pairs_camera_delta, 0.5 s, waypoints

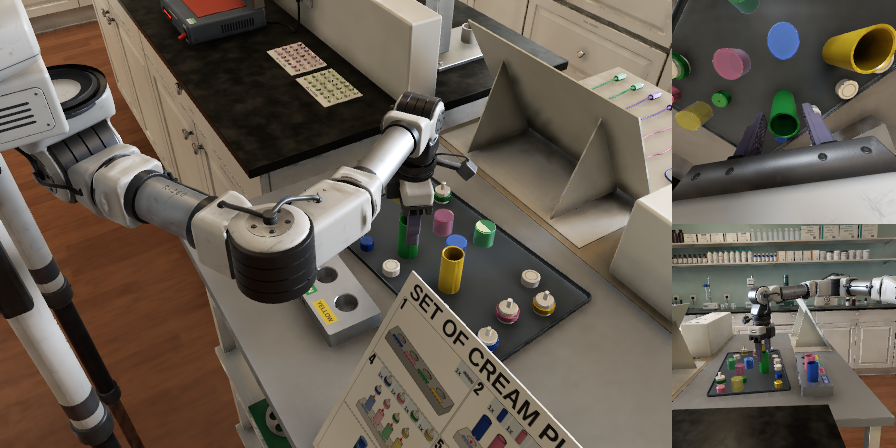R 127 4 1069, 2 74 67, 7 67 -74, 50. Base. Camera 1654, -3 -74 -67

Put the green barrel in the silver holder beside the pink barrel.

position x=-5 y=-5 z=-8 grip=-25 | base forward=+0 left=+0 turn_left=+0.0
